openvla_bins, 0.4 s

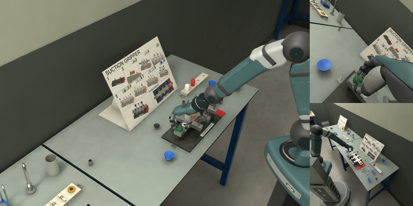R 108 103 1475, -5 78 62, -90 -30 31, 28, tips 17 25 124, 24 69 125, 6 69 126. Base. Camera 1906, 5 -78 -62

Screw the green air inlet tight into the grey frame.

127 128 128 128 128 128 134 127 106 129 124 151 129 127 107 101 128 128 128
